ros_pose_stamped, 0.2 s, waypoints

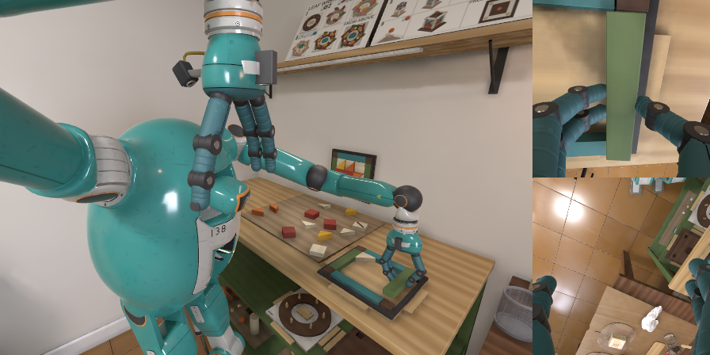R 327 -250 451, 0 0 -100, 0 100 0, 126, tips 0 -75 146, 12 74 147, -12 74 147. L 587 203 55, 7 -8 -99, 88 -46 10, 25, tips 0 21 145, 12 -21 147, -12 -21 146. Base. Camera 472 -506 534, -38 88 -28, 92 39 0
right_pose: {position: {x: 0.3269, y: -0.2498, z: 0.4511}, orientation: {x: -0.002, y: -1.000, z: -0.001, w: 0.000}}
right_gripper: {position: 0.1261}
right_thumb: {thumb_x: 0.0000, thumb_y: -0.0749, thumb_z: 0.1456}
right_index: {index_x: 0.0115, index_y: 0.0736, index_z: 0.1467}
right_middle: {middle_x: -0.0115, middle_y: 0.0736, middle_z: 0.1467}
left_pose: {position: {x: 0.5867, y: 0.2028, z: 0.0547}, orientation: {x: 0.854, y: 0.517, z: 0.010, w: 0.051}}
left_gripper: {position: 0.0248}
left_thumb: {thumb_x: 0.0000, thumb_y: 0.0213, thumb_z: 0.1453}
left_index: {index_x: 0.0115, index_y: -0.0206, index_z: 0.1467}
left_middle: {middle_x: -0.0115, middle_y: -0.0205, middle_z: 0.1465}
base: {forward: 0.0000, left: 0.0000, turn_left: 0.000}

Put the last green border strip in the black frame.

right_pose: {position: {x: 0.3268, y: -0.2497, z: 0.4511}, orientation: {x: -0.001, y: -1.000, z: -0.001, w: 0.000}}
left_pose: {position: {x: 0.5902, y: 0.2022, z: 0.0458}, orientation: {x: 0.854, y: 0.517, z: 0.011, w: 0.051}}
left_gripper: {position: 0.0099}
left_thumb: {thumb_x: 0.0000, thumb_y: 0.0115, thumb_z: 0.1423}
left_index: {index_x: 0.0115, index_y: -0.0136, index_z: 0.1443}
left_middle: {middle_x: -0.0115, middle_y: -0.0133, middle_z: 0.1445}
base: {forward: 0.0000, left: -0.0001, turn_left: 0.000}
